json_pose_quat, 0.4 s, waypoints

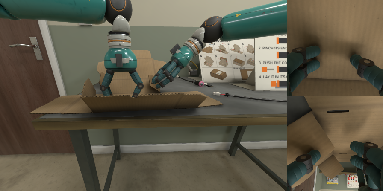R 566 -81 862, 8 71 -70, -100 5 -7, 43, tips 0 -31 145, 12 30 147, -12 30 146. L 492 37 819, 0 0 -100, 3 -100 0, 44, tips 0 31 146, 12 -30 146, -12 -30 146. Base. Head -4 20. Camera 186 -6 941, 94 -6 -34, -7 -100 0
{"right": {"position": [0.566, -0.081, 0.862], "rotation": [0.302, -0.645, 0.657, 0.246], "gripper": 0.043, "thumb": [0.000, -0.031, 0.145], "index": [0.012, 0.030, 0.147], "middle": [-0.012, 0.030, 0.146]}, "left": {"position": [0.492, 0.037, 0.819], "rotation": [0.001, -1.000, -0.016, -0.001], "gripper": 0.044, "thumb": [0.000, 0.031, 0.146], "index": [0.012, -0.030, 0.146], "middle": [-0.012, -0.030, 0.146]}, "base": [0.000, 0.000, 0.000], "head": [-0.068, 0.350]}

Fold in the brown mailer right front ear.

{"right": {"position": [0.547, -0.177, 0.870], "rotation": [0.289, -0.667, 0.626, 0.283], "gripper": 0.044, "index": [0.012, 0.030, 0.148]}, "left": {"position": [0.493, 0.038, 0.805], "rotation": [0.002, -1.000, -0.015, 0.001], "gripper": 0.048, "thumb": [0.000, 0.036, 0.147], "index": [0.012, -0.034, 0.147], "middle": [-0.012, -0.026, 0.147]}}
